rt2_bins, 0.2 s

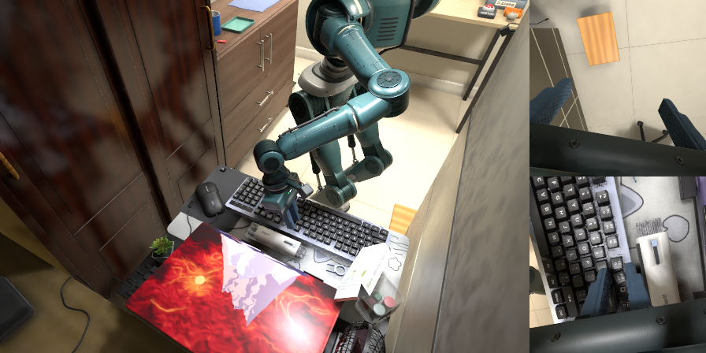R 289 -599 56, 32 12 -94, 34 -94 -1, 21. L 432 279 189, 0 0 -100, 0 100 0, 110. Base. Camera 615 -993 753, -51 46 -72, 67 74 0

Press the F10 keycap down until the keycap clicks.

0 129 129 123 128 128 153 207 128 128 128 128 128 128 0 128 128 128
